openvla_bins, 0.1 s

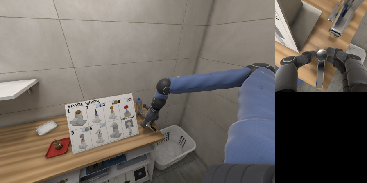R 70 245 750, -22 73 65, 72 -34 61, 33, tips 0 -28 175, 15 27 177, -15 29 178. Base. Camera 615, 0 -88 -48

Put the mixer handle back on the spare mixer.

128 113 120 128 130 129 30 128 129 128 128 127 128 128 128 128 128 128 128
